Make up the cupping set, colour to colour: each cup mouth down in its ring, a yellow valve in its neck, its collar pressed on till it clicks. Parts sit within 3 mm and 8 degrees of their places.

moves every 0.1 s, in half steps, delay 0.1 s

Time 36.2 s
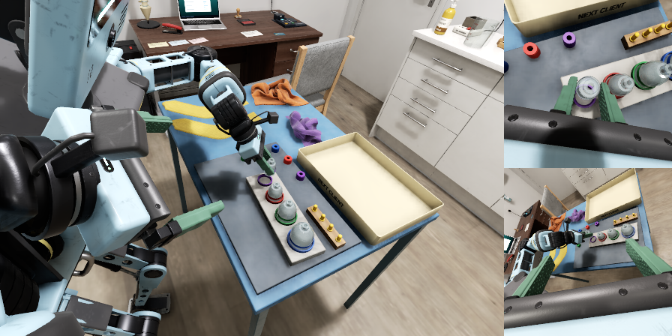C544 R486551307550551570558540429110e482573214 L524632392558581494491500400033e464590466

L482522497
L486530499
L494532500e496510504
L498532500
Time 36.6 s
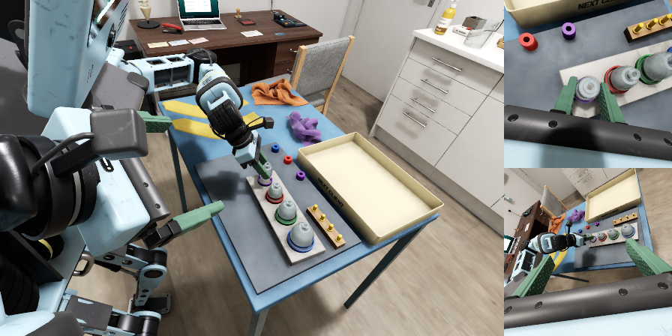C544 R486551307550551570558540429110e482573214 L522637391558581494491500400033e463592466

L500524500
L498514500
hold
hold
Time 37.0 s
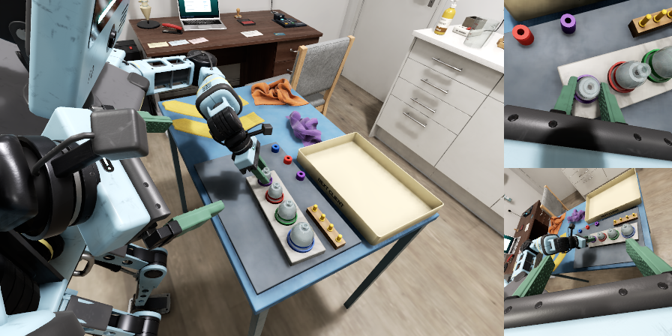C544 R486551307550551570558540429110e482573215 L521641391558581495491500400033e463594466

L500502500500500500518
hold
hold
hold
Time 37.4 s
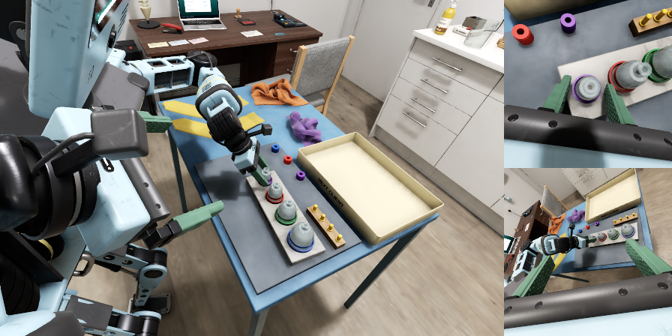C544 R486551307550551570558540429110e482573215 L521642391558581495491500400051e463594466

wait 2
L496482500
L494462500
L492442499
L494434496500502500500
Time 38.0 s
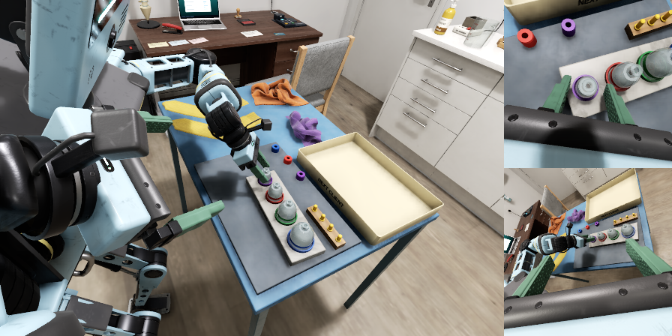C544 R486551307550551570558540429110e482573215 L520636391558581494491500400051e463593467

L509438483500510500500e515462493
L528450468500518500500
L548466451500526500500
L560482442500532500495
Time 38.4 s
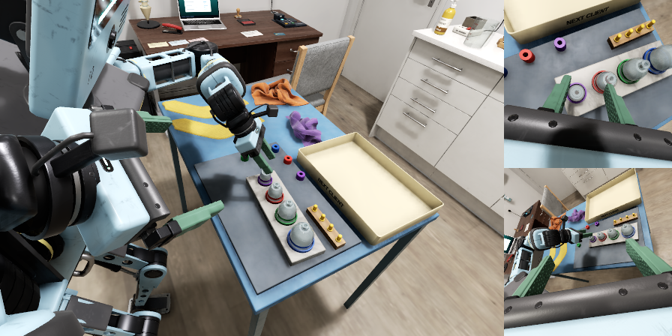C544 R486551307550551570558540429110e482573215 L524624386558581489481500402051e466586465

L565496438500536498500
L564504440500538498493
L560510444500538498500
L558512446498538498497e528506466
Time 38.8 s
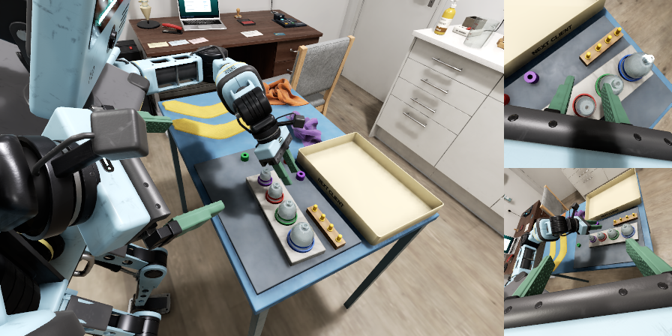C544 R486551307550551570558540429110e482573215 L538623373553581474455500410042e474586457

L556514446498540498500e531504460
L556516448498540498496
L558518446498538498500
L562516444498538498496
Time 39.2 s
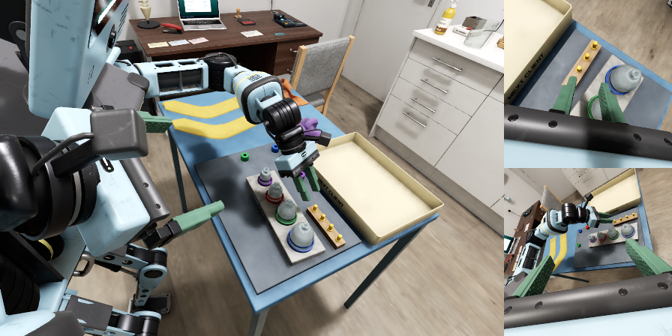C544 R486551307550551570558540429110e482573215 L550626361544580458431500427035e481587448

L564520440500536498500
L564526442500532498495
L547528455498524500500
L528528474498514500500
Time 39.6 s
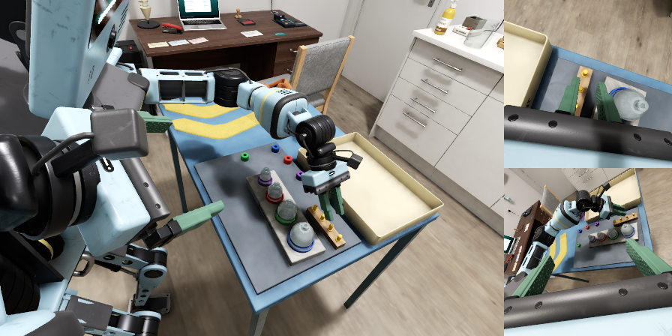C544 R486551307550551570558540429110e482573215 L563631349532579448415500447026e489591432

L511518491500506498500
hold
L500500502
hold
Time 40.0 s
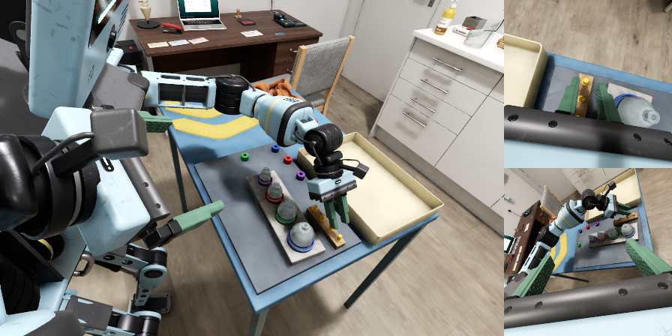C544 R486551307550551570558540429110e482573215 L566634347531579446413500451026e491593426

L502502500
L505510492
L509518485
L511530483
L511540485
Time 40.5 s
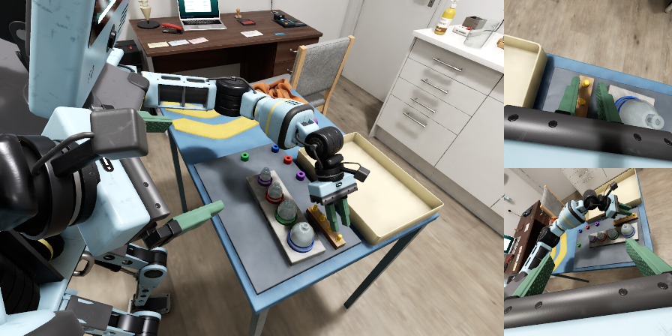C544 R486551307550551570558540429110e482573215 L567636345531579446413500450026e491594424

L507538490
L502526496
L500514500
hold
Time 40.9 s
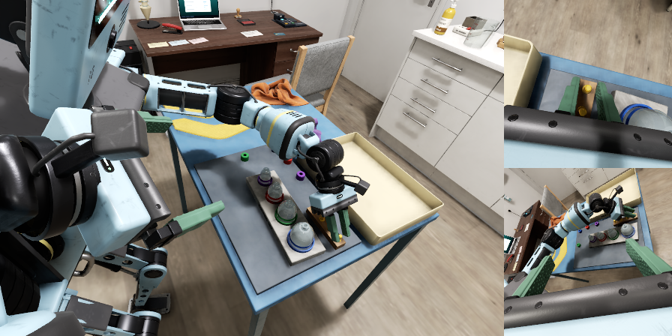C544 R486551307550551570558540429110e482573215 L568643343531579446413500450026e491598420

hold
L500498500500500500474
hold
hold
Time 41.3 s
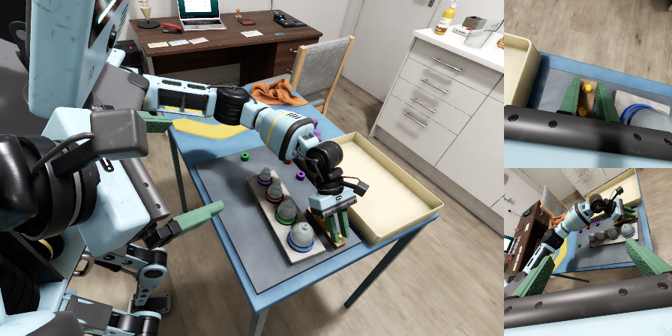C544 R486551307550551570558540429110e482573215 L568644343531579446413500450016e491598420

L500500500
hold
hold
L500488500
L498472500
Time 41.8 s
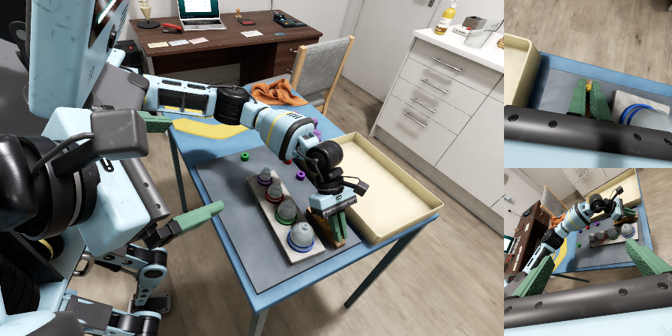C544 R486551307550551570558540429110e482573215 L568643343531579446413500450008e491598420

L492458495500494500500
L483450491500484500500
L471450488500474500500
L461454483500470500500
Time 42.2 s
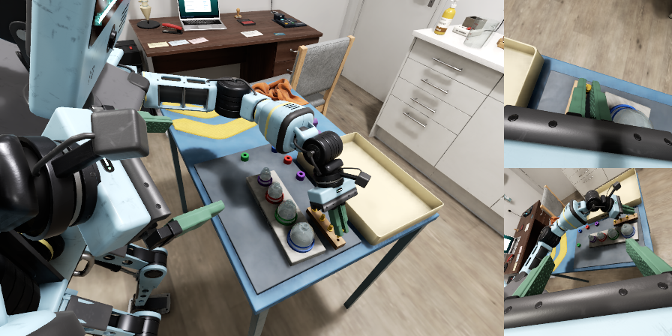C544 R486551307550551570558540429110e482573215 L566634342535579449418500443008e492594422

L459460481500466500500
L461464481500466500500
L459468483500466500500
L457468483500464502500
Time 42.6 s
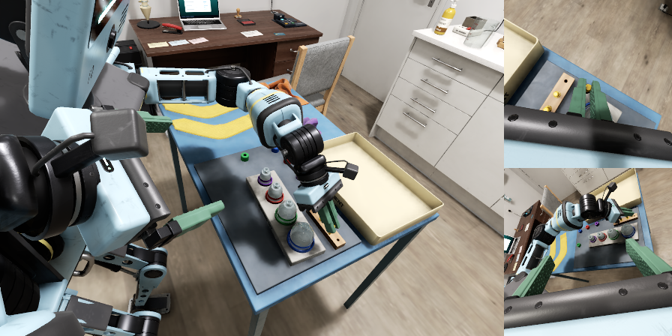C544 R486551307550551570558540429110e482573215 L557625338547579459434501425008e492587426

L455464481500466502500e505466484
L453464479500468500500e508464474
L461470481500476500500
L471480486500486500500
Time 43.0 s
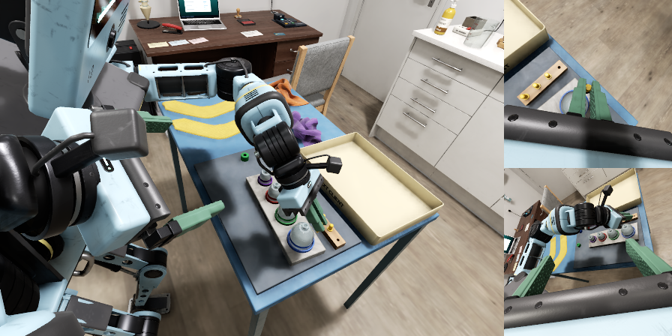C544 R486552307550551570558540429110e482573214 L547618333555579472454500411008e493580422

L486488495500494500500
hold
hold
hold
L499502512
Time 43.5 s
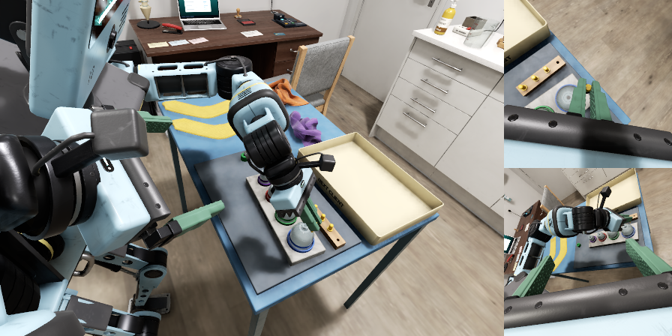C544 R486551307550551570558540429110e482573215 L544616332556579474458500409008e493578420

L496504526
L495510536
L495514538
L496518526
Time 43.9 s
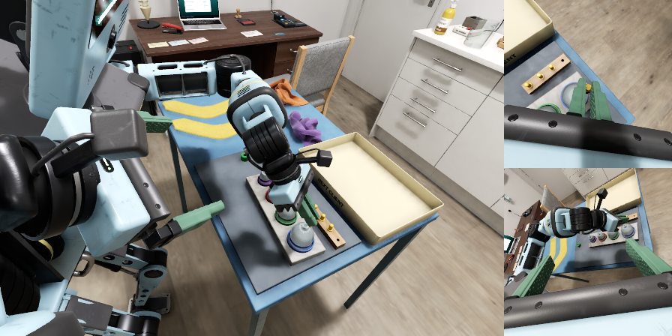C544 R486551307550551570558540429110e482573215 L544617337556579474457500409008e492579425

L497522512
L500524502
L500524500500498500500
L500522500
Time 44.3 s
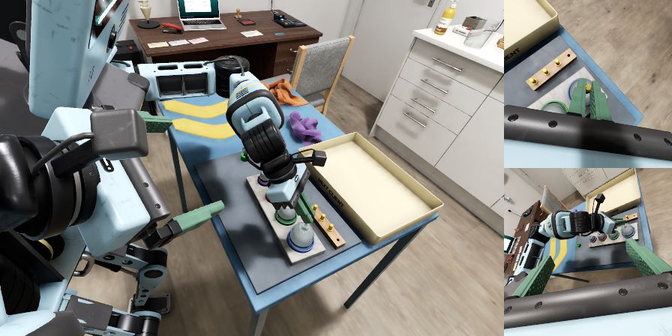C544 R486551307550551570558540429110e482573215 L543621341556579474457500410008e491582428

L500520500
L500512500
hold
hold
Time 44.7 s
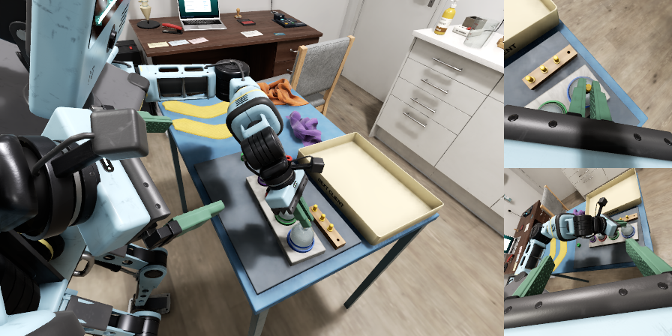C544 R486551307550551570558540429110e482573215 L543625341556579474458500409008e491584428

L500500500500500500519
hold
hold
hold
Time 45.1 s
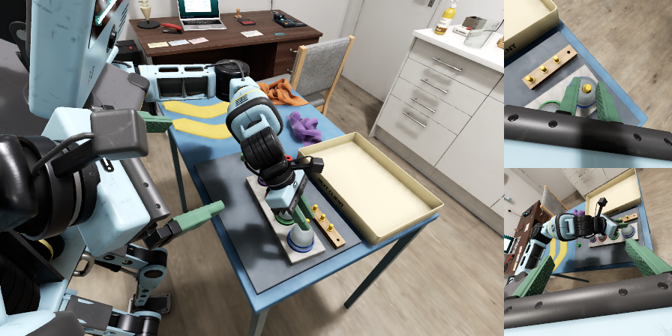C544 R486551307550551570558540429110e482573215 L543625341556579474458500409027e491584428

hold
hold
L498482504
L499464510500502500500
L515462521500506502500e493474520
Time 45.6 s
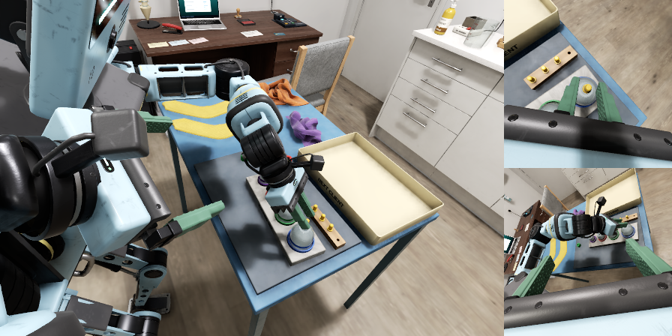C544 R486551307550551570558540429110e482573215 L543623341556579474458500409027e491583428

L536474533502512504500
L559498542504522506500
L573524545504528506500
L565550539504528506500
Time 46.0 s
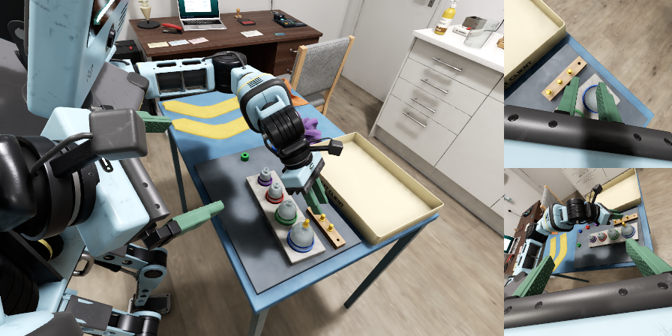C544 R486551307550551570558540429110e482573214 L552619349550581469447500415027e489580433

L546564527504526504500
L525560514502520502500
L510548507502512502500
L502528502
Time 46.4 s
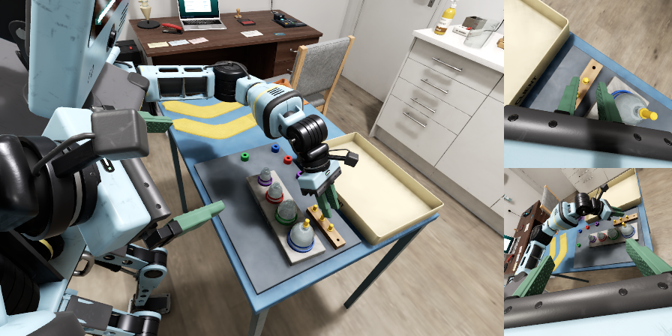C544 R486551307550551570558540429110e482573214 L561632354542583463434500425027e489587433

hold
hold
hold
L506508494
L513518487
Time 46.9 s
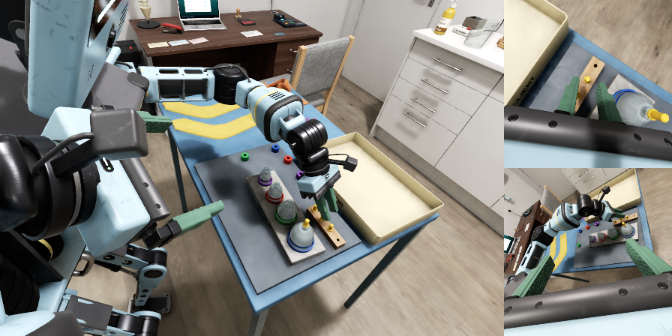C544 R486551307550551570558540429110e482573214 L561634354541583463433500426027e489589433

L515532483
L515540487
L509536493
L502526498
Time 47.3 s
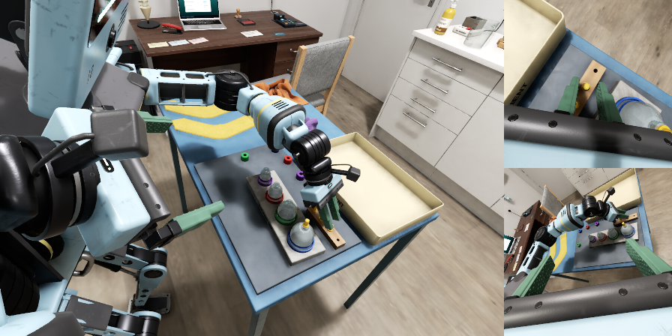C544 R486551307550551570558540429110e482573214 L564640351541583463433500426027e490592428

L500512500
L500504500
hold
L500500500500502500473
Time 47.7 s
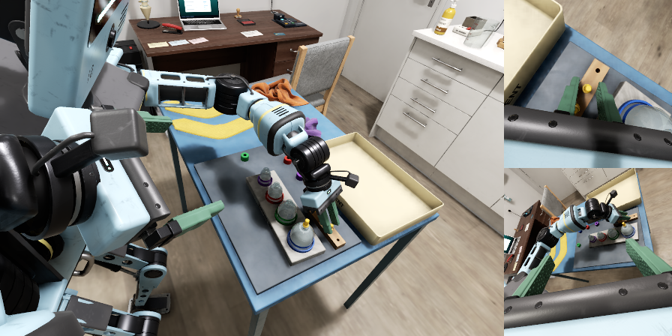C544 R486551307550551570558540429110e482573214 L564644351541583463433500426027e490594427

hold
L500500500
hold
hold
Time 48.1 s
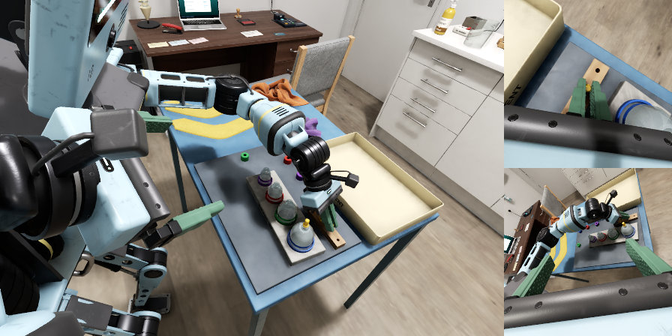C544 R486551307550551570558540429110e482573214 L564644351541583463432500426008e490594427

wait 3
L500488500
L498474500500498500500
L492458501500494500500
L480450501500490500500e499466516
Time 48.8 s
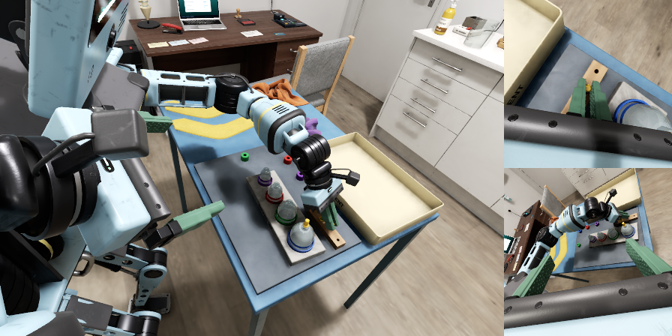C544 R486551307550551570558540429110e482573214 L564641351541583463433500426008e490593428

L460446501500482500500
L442446500500474500500
L432450499500468500500
L430454501500466500500
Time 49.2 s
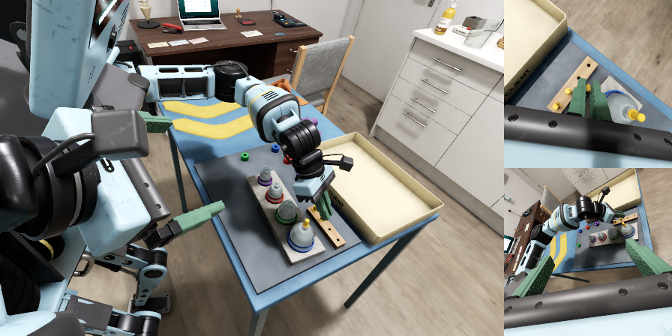C544 R486551307550551570558540429110e482573215 L556630351546583468443500418008e489585432

L430456501500470500500
L434460499500474500500
L450470498500482500500
L466480498500490502500
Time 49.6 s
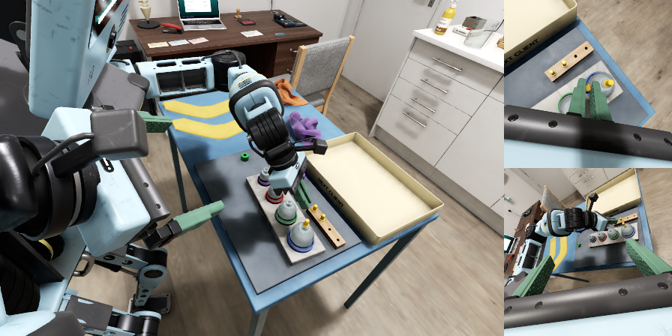C544 R486551307550551570558540429110e482573215 L541620351552583479463500407008e488579435

L484490499500496502500
hold
hold
L499502512e495496510
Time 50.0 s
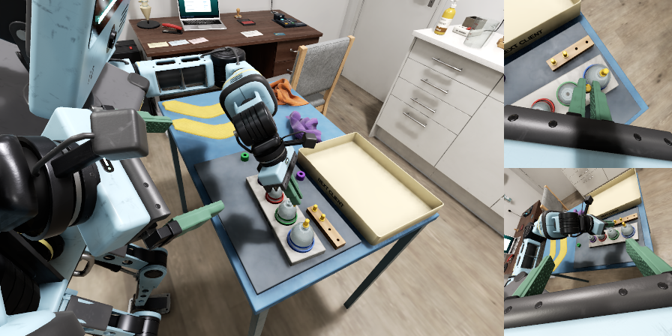C544 R486551307550551570558540429110e482573215 L536617351552583482467500405008e488578435

L496506526e488496523
L493510538
L495514540
L496520528
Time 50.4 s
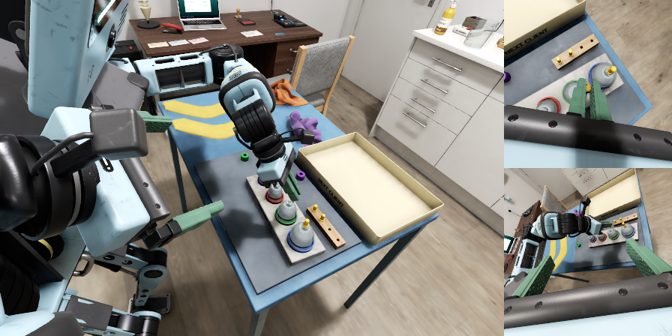C544 R486551307550551570558540429110e482573214 L536618355553583482467500405008e486577439

L499522512
L500524500
L500524498
L500522500
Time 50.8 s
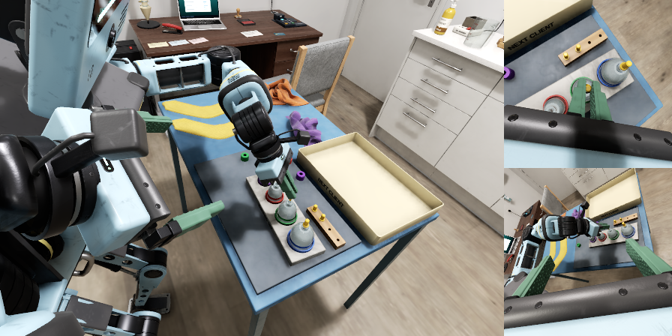C544 R486551307550551570558540429110e482573214 L535623359552583482467500406008e485580442

L500518500
L500512500
hold
hold
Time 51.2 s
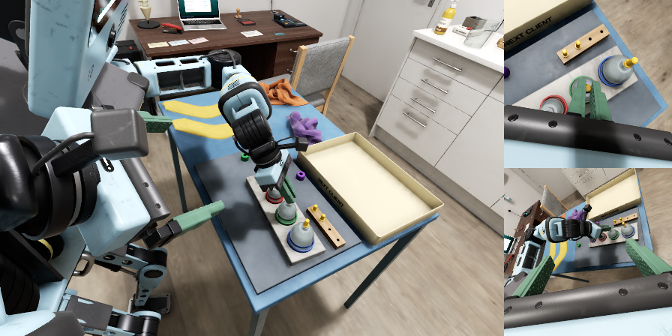C544 R486551307550551570558540429110e482573214 L535627359552583482467500406008e485583442

L500500500500500500518
hold
hold
hold
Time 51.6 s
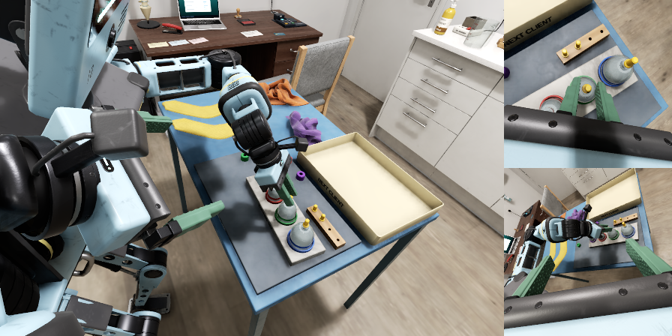C544 R486551307550551570558540429110e482573214 L535627359552583482467500405026e485583442

L500500500
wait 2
L500488502
L506478504
L530486504502498506500
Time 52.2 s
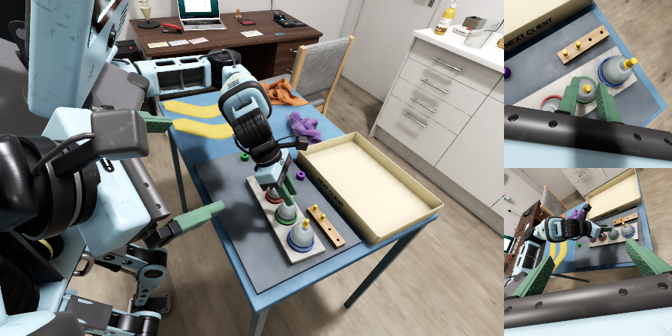C544 R486551307550551570558540429110e482573214 L535625359553583482467500406026e485582443

L556504504505496512500
L578526504507494519500e523498456
L584542504507494521500e528506442
L564544503505494516500e522514449
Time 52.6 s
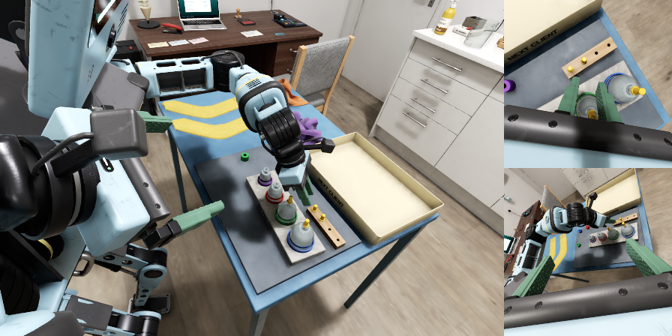C544 R486551307550551570558540429110e482573214 L549628360544589486470500404026e488581437

L536538501503496508500e512514469
L516522501
L504508500500500500500
hold
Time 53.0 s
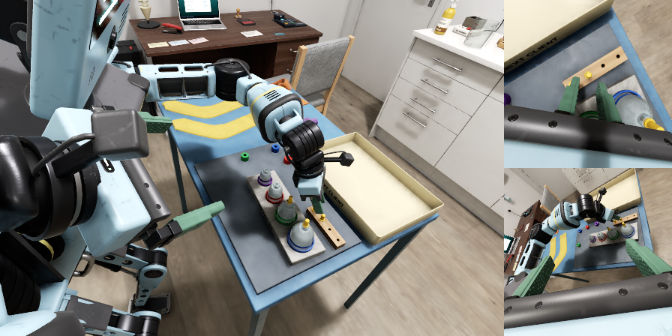C544 R486551307550551570558540429110e482573215 L556634360539592489472500404026e491584429

hold
L508508497
L516518495
L521532493
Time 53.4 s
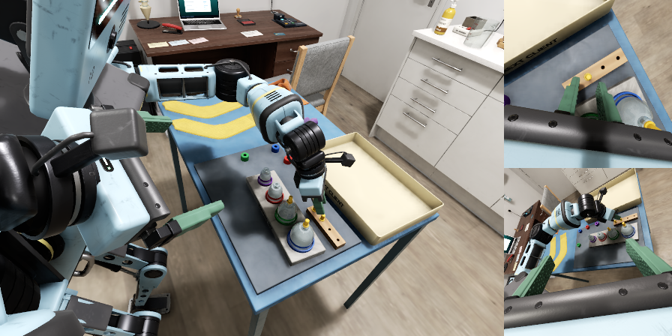C544 R486551307550551570558540429110e482573215 L557635360539592489472500404026e491584429

L521540493
L512538495
L504526498
L498514500
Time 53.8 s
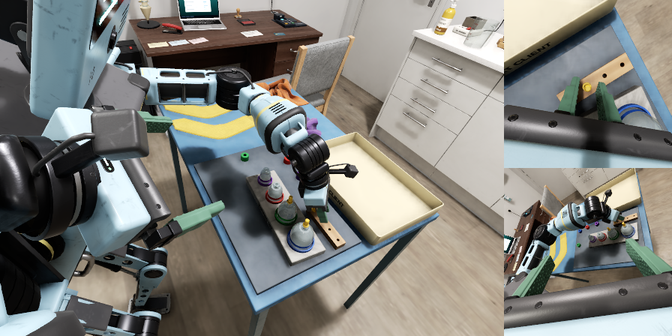C544 R486551307550551570558540429110e482573215 L560643359539592489472500404026e492588425

hold
hold
L500500500500500500474
hold
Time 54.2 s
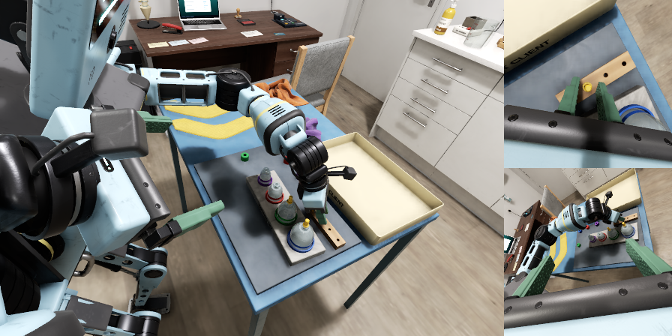C544 R486551307550551570558540429110e482573215 L560644359539591489472500404026e492589425

hold
hold
hold
hold
L500486500
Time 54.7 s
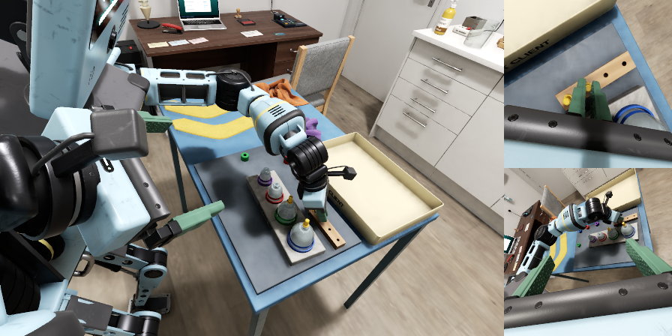C544 R486551307550551570558540429110e482573215 L560644359539592489473500404009e492589425

L500470500
L492452501
L479440507
L459434515500496500500
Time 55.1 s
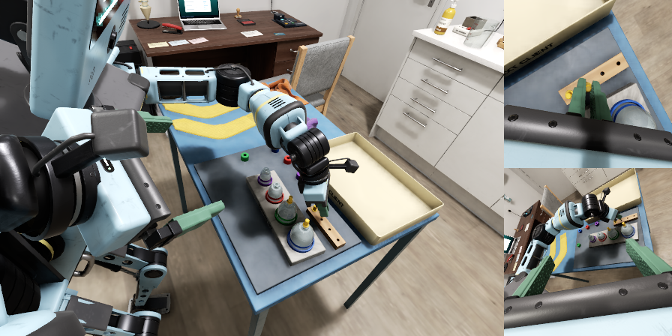C544 R486551307550551570558540429110e482573215 L559636359539591489472500404009e492586426

L438436520500494502500
L424444523500494502500
L416450526500494500500
L418460526e475470546
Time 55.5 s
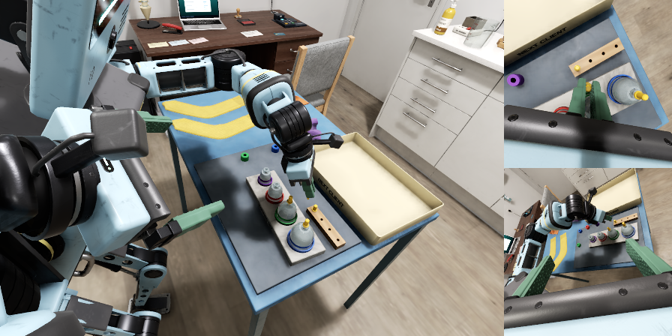C544 R486551307550551570558540429110e482573215 L545623363539591490476500403009e488579435

L428470523500496502500
L449490514
L471506508
L488508503
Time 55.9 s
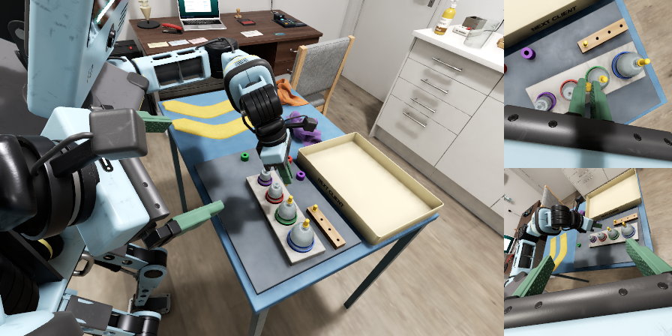C544 R486551307550551570558540429110e482573214 L532618368539591491478500402009e484575444

hold
hold
hold
L495504510
L490506523
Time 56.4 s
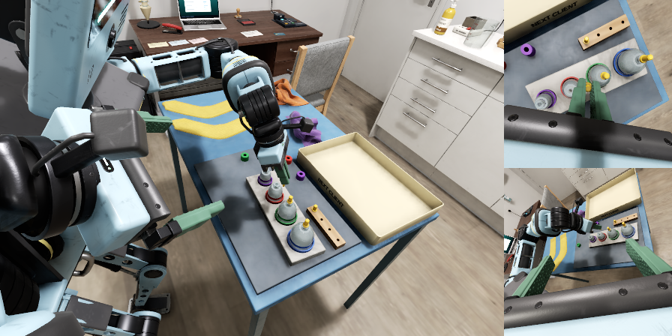C544 R486551307550551570558540429110e482573214 L531619368539592491478500402009e483575445

L486510533
L483514535
L488518523
L495522510
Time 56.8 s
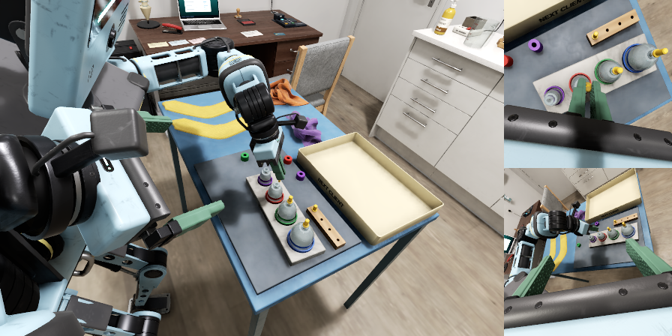C544 R486551307550551570558540429110e482573214 L528621374539592491478500402009e479577451

L500524502
L500524502
L500522500
L500520500
